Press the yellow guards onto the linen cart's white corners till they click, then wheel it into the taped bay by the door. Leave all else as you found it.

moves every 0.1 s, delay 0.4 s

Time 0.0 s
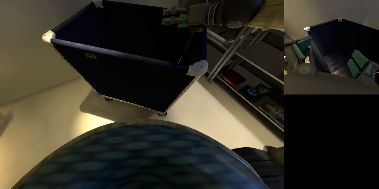C557 R532557383432537563573537558112e668522277 E497557

hold
R499499500
R499496500e500496500
R500492500e500493500
R500489499e500489500
R499486499e500486500
R499483500e500483500
R500480500e500480500
R500476500e500477499
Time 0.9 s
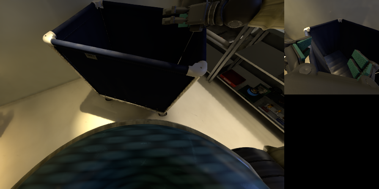C557 R532557383432537563573537558112e668522276 E497557

R499473500e499475499
R499475500e499476499
R499479500e500479500
R500479500e500480500
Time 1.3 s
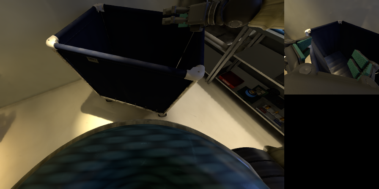C557 R532557383432537563573537558112e668522276 E497557

R500479500e500479500
R499479500e500479500
R499480500e500480500
R500482500e500482500
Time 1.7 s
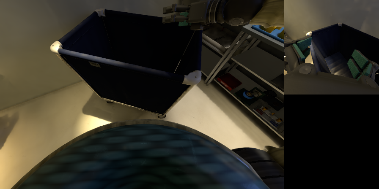C557 R532555383432537563573537558112e668521276 E497557

R500482500e500482500
R499481500e500482500
R499481500e500482500
R499481499e500481500
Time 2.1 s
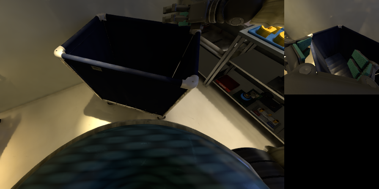C557 R532555383432537563573537558112e668521276 E497557

R499481499e500480500
R500481500e500481500
R500481500e500481500
R499480500e500481501
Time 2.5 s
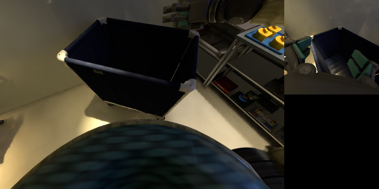C557 R532555383432537563573537558112e668521276 E497557

R499481500e500481501
R499479500e500480500
R499479500e500480500
R500481500e500481500
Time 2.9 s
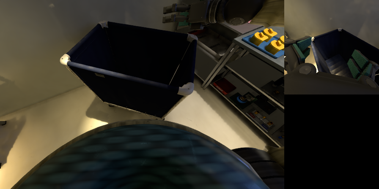C557 R532555383432537563573537558112e668521276 E497557

R500481500e500480500
R499479500e500479500
R499480499e500480500
R499481499e500481500
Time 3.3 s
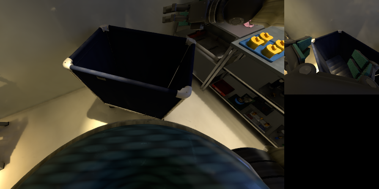C557 R532555383432537563573537558112e668521276 E497557

R499480500e500481500
R500481500e500481500
R500480500e500480500
R499478500e500479500
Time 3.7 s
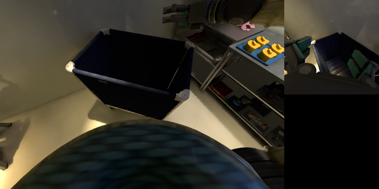C557 R532555383432537563573537558112e668520276 E497557

R499480500e500480500
R499481500e500481500
R499481500e500481500
R499481500e500482500
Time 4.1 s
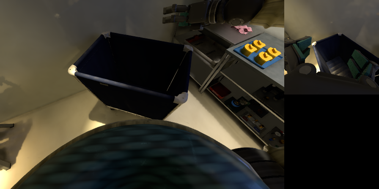C557 R532555383432537563573537558112e668520276 E497557

R499483499e501483500
R499486499e501485502
R500489500e501488502
R500494500e501493501
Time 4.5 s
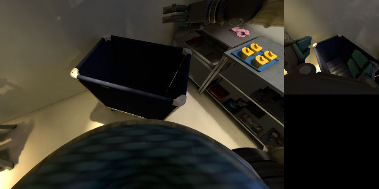C557 R532555383432537563573537558112e668521276 E497557

hold
R499499500
R499499500
hold
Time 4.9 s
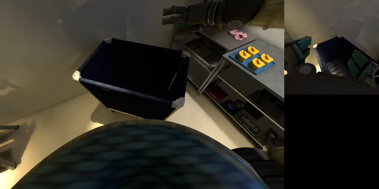C557 R532557383432537563573537558112e668522277 E497557

hold
E505499
E522494
E550487
E581479
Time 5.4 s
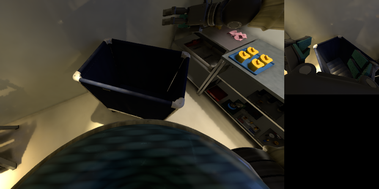C557 R532557383432537563573537558112e668522277 E497557

E611472
E634467
E649463
E654461
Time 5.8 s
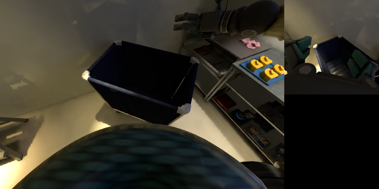C555 R550558377440537571580537548112e672523254 E504555

E652462
E639465
E618470
E590477
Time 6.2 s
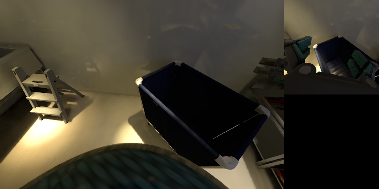C547 R621560323489537592593537496112e655525153 E538547

E557486
hold
hold
hold
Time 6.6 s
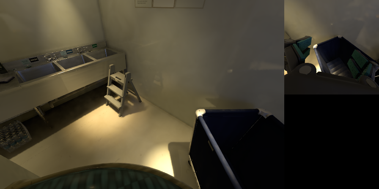C538 R651563237543537583575537445112e585528077 E572538

hold
hold
hold
hold
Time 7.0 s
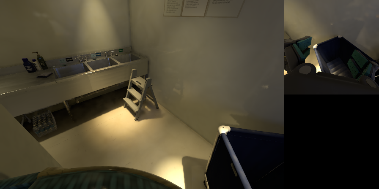C536 R651564214554537576566537435112e562529066 E580536

E493500
E479500
E457500
E433500
E409500
E387500
E368500
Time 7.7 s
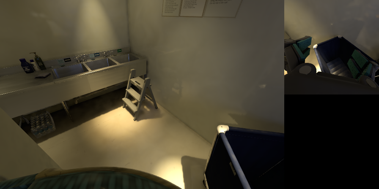C536 R651564218552537577568537437112e566529068 E578536

E351500
E338500
E328500
E323500
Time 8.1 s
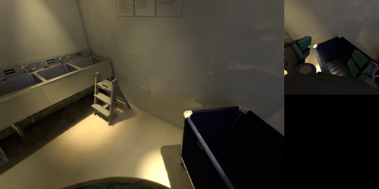C536 R645564273522537590586537464112e619529102 E558536

E323500
E325500
E333500
E343500
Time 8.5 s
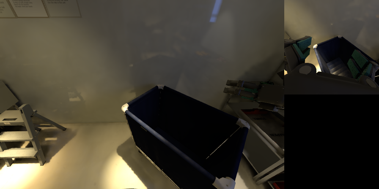C536 R571564364451537579586537536112e673529224 E513536

E358500
E376500
E397500
E421500
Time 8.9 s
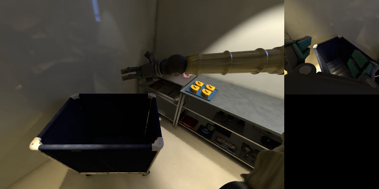C536 R471564380412537531545537581112e638529335 E474536

E446500
hold
hold
hold
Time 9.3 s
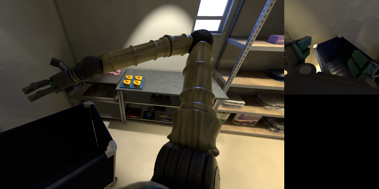C536 R393564340410537478493537593112e557529394 E441536

hold
hold
hold
hold
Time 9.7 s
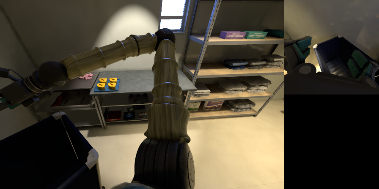C536 R375564319415537462476537590112e526529402 E430536

hold
R500500499
R499501499501500500500
R499503498501500499500
R498505497502500499500
R498507497503500499500e494500500
R497508496503500498500e493499501
R497508496503499498500e491498500
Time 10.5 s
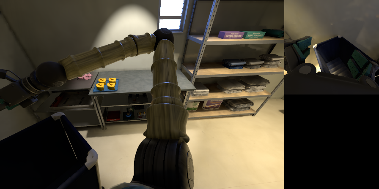C536 R374564318415537462476536590112e525529402 E430536

R496510495504499498500e490498500
R496512494504499498500e488498499
R496513494504499498500e487498499
R496514493505499498500e485497499
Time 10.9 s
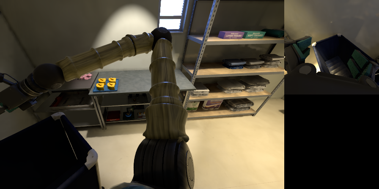C536 R373567317416541463476534591112e522528402 E430536

R495516493506499497500e483498499
R495517492506499497500e481499499
R495518491506499497500e480499499
R495518490506499498500e480499499
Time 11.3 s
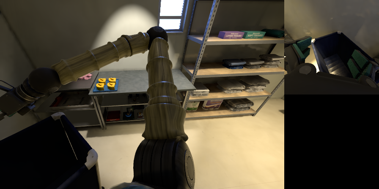C536 R371573315418545465476529593112e517527402 E430536

R495520489507499497500e477501499
R494520488507498497500e475502498
R494521488507498498500e475502498
R495521487507498498500e474504498
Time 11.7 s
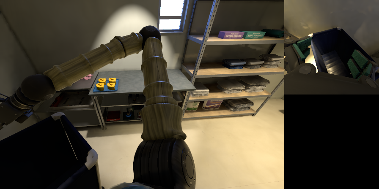C536 R369581312421552468475521595112e509526402 E430536

R495521486507497498500e472506498
R495522485507497498500e471508498
R495522483506497498500e471508497
R495522482506497498500e470511497
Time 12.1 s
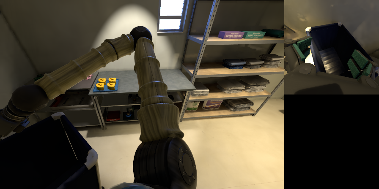C536 R366590307424558472474511596112e498527401 E430536

R495522482506497499500e469513496
R496522481506497499500e469515496
R496522480506497499500e468517495
R496520479505497500500e469519495
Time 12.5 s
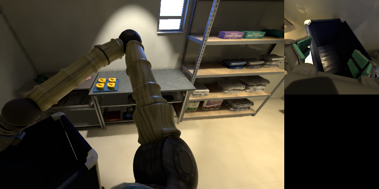C536 R364600300427564475469503595112e486530400 E430536

R497520478504497500500e470521495
R498519477504497500500e470522494
R498519476504497500500e470524493
R498518476503497501500e471527492
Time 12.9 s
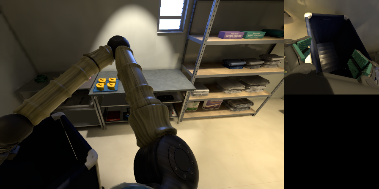C536 R362611290429567478465494593112e468538398 E430536

R499517476503497501500e473528493
R500515476502498501500e474528492
R500514475501498502500e475530491
R500514475501498502500e477530492
